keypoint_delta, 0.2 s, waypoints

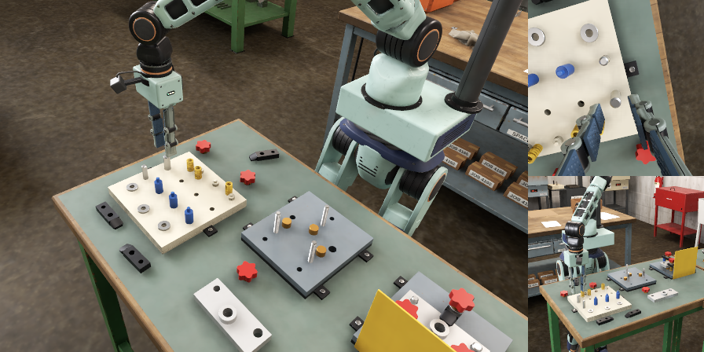R -193 585 793, 0 100 0, -67 0 74, 36. Base. Camera 1543, 4 65 76, 100 -7 0

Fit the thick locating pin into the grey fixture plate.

R501510499500500500500500501 B500500500
